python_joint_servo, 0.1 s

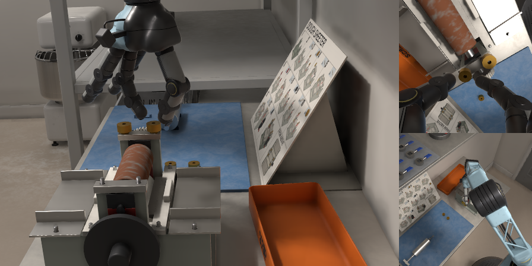R joints -17 41 -46 102 37 53 166, 696 -185 211, 1 1 -100, -85 53 0, 31, tips 0 -28 176, 30 123 158, 0 26 178, -30 122 159. Torso joints 541. Camera 892 -1083 503, -12 93 -35, 99 12 -4
arm.servo_j([-0.291, 0.711, -0.802, 1.786, 0.648, 0.922, 2.898])
arm.gripper.move(0.031)
arm.move_thumb(0.000, -0.028, 0.176)
arm.move_index(0.030, 0.123, 0.158)
arm.move_middle(0.000, 0.026, 0.178)
arm.move_ring(-0.030, 0.122, 0.159)
torso.move(0.541)

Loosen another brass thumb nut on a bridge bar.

arm.servo_j([-0.298, 0.737, -0.815, 1.793, 0.684, 0.913, 2.870])
arm.gripper.move(0.032)
arm.move_thumb(0.000, -0.029, 0.176)
arm.move_index(0.030, 0.126, 0.156)
arm.move_middle(0.000, 0.027, 0.178)
arm.move_ring(-0.030, 0.126, 0.156)
